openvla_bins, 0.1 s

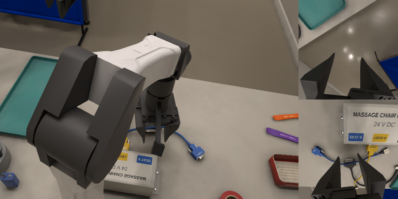R 14 97 638, -10 61 78, -99 3 -14, 51. L -313 -298 853, -5 59 80, -68 -61 40, 75. Camera 628, 11 -63 -77

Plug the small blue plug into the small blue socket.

142 129 129 129 120 117 173 128 128 128 128 128 128 255
